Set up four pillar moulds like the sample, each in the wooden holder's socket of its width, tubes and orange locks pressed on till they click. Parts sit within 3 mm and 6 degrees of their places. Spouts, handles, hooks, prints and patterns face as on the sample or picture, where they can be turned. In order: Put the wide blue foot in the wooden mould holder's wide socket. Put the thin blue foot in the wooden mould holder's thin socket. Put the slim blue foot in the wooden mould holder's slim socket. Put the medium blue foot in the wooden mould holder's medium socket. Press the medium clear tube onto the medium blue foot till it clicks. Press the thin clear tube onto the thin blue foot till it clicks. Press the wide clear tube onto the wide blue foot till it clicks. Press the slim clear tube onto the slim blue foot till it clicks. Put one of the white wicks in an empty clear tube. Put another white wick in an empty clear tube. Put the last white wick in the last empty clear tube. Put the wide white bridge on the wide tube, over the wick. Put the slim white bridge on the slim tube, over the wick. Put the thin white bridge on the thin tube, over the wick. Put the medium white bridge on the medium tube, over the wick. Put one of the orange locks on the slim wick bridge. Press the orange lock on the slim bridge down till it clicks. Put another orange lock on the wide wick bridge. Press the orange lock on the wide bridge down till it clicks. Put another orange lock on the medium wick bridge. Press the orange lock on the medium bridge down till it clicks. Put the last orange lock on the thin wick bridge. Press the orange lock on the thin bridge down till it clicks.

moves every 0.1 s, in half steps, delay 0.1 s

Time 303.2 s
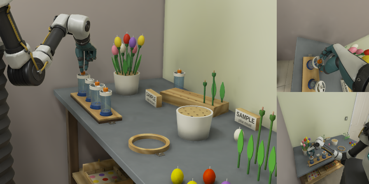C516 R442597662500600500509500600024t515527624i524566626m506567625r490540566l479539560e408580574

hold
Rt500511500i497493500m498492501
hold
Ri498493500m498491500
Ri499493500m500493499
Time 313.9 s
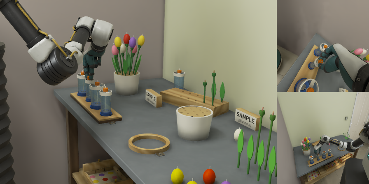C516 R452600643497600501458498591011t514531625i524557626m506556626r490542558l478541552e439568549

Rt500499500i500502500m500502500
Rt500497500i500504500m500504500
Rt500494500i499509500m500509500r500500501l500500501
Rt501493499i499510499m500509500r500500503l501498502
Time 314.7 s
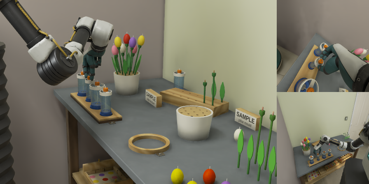C516 R452600643497600501458498591027t515525625i523567626m506567626r490542562l479539555e439568549

R498496500r500500502
R498488500i500499499l501500502
R498480498
R496480496498500496500r500499501
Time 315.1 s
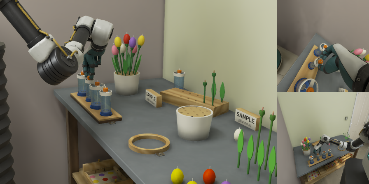C516 R452599643497600501458498591025t515527624i523566626m506567626r490542564l479538558e439568549

R497486494l500500501
R496492496r500499501
R498496498500500498500r500499501
hold
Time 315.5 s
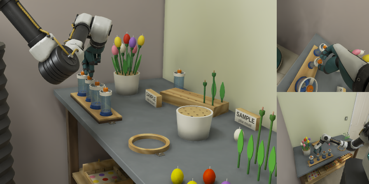C516 R452597642499600500458500591024t515527624i523566625m506567626r490541565l479538559e440567548

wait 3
R496498502
hold
hold
Rt500503500i499499500m499499500
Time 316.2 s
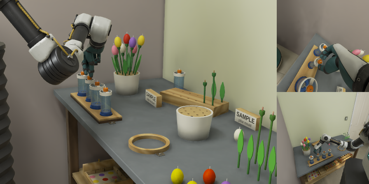C516 R452597642500600500458500591024t515527624i523566625m506567626r490540566l479538559e440567548

Rt500511500i498493500m498491501
hold
Ri499492500m499490499
Ri499492500
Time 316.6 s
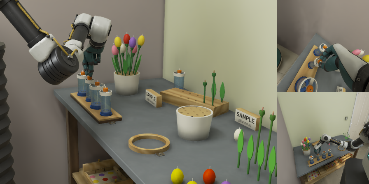C516 R452597642500600500458500591008t515536625i521560625m504559627r490540566l479538559e440567548

Ri500495500
hold
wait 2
R498504500
R498512500
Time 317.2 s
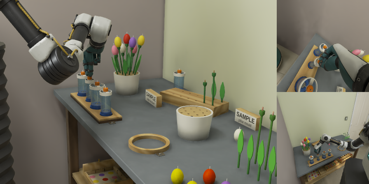C516 R452597642500600500458500591002t515538624i521554625m504555625r490540566l479538559e440567548

R496516498
R496520496i499502501m500500501
Ri499505502m500502502
Ri499508503m500504503
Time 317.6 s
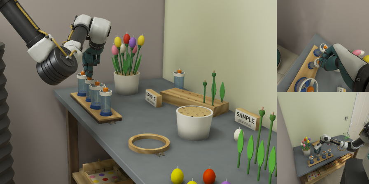C516 R451598642500600502458499591000t515538625i521551624m504553624r490540566l479538559e439568548

Rt501501500i500512503m500506504
Rt501502500i501514504m500508505
R500520498t501501500i503513503m499509505
Ri502504501m499510505
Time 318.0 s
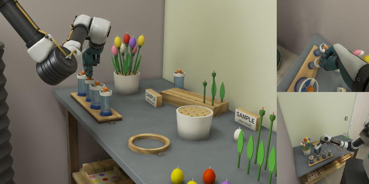C516 R451598642500600502458498591002t515538625i520558627m504552624r490540566l479538559e439568548

R500514498i500497499m499505503
R500508498t500499500i498495499m500501500
R502502498t500497500i498498499m500503500
R502498500t500495500i498502500m500505501
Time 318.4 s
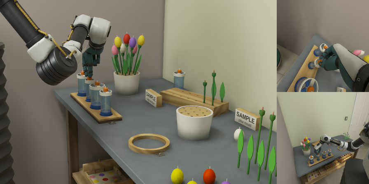C516 R451598642500600501458499591003t515538625i521561627m504552624r490540566l479538559e439568548

R500488502t500488500i499510499m500514501
R496476502t500474499i501516499m501527501
R496454500t500469499i502524499m501536500
R498430500t500465499i503534499m501535501
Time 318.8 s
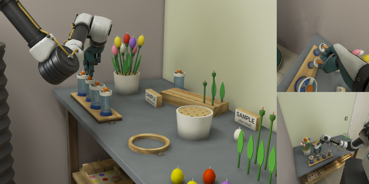C516 R452596642500600500458500591027t515526625i520569626m504566625r490540566l479538559e440567548

R498424500t500473499i502530498m501527500
R498434500i502518498m501515500
R498456500
R498480502
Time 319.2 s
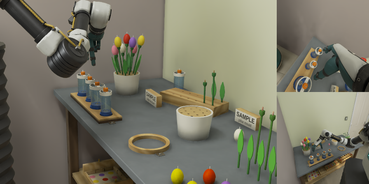C516 R452582642500600500458500591096t515489623i523605625m506604625r490540566l479538559e448561548

hold
hold
hold
hold
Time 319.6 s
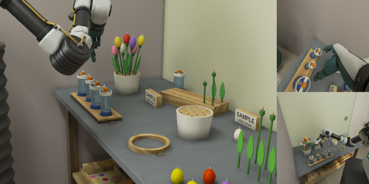C516 R452580642500600500458500591096t515488623i523606624m506606625r490540566l479538559e449560548

hold
hold
hold
hold
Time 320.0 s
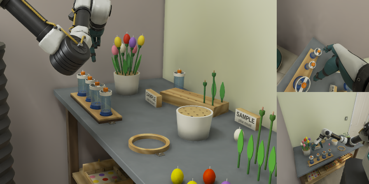C516 R452580642500600500458500591096t515488623i523606624m506606625r490540566l479538559e449560548

hold
hold
hold
hold
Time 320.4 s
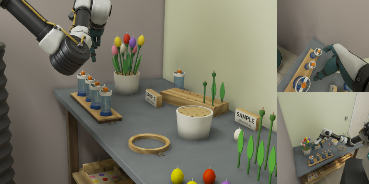C516 R452580642500600500458500591096t515488623i523606624m506606625r490540566l479538559e449560548

done
